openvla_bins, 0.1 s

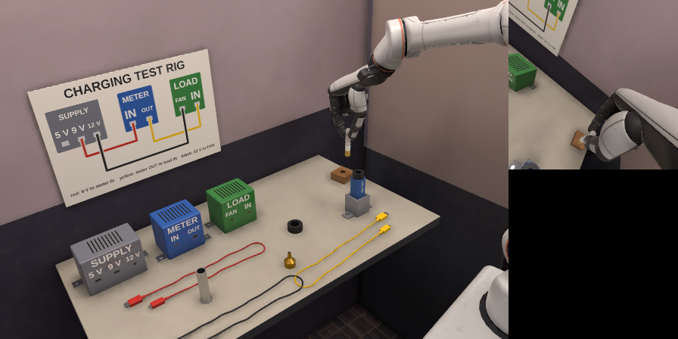R 248 -102 1202, 8 87 49, -62 -34 70, 0, tips 21 52 176, 23 80 178, 9 63 90, -14 59 80, -31 59 73. Camera 689, -8 -87 -48

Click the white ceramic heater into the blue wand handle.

128 129 111 128 128 128 0 128 128 128 128 128 128 128 128 128 128 129 128 128 128 128
